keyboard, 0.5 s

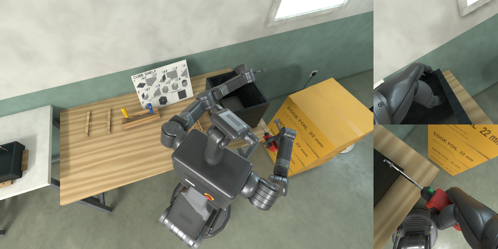R 507 1223 564, -66 75 -9, 69 65 33, 0, tips 18 38 119, 20 51 121, 5 31 98, -10 35 107, -24 47 99. L 374 1009 1003, 17 93 31, 22 27 -94, 48, tips 15 -16 124, 21 -78 125, 4 -78 126, -12 -78 122, -27 -81 109. Base. Camera 2033, -1 86 51, 100 2 0

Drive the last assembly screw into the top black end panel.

L> x15
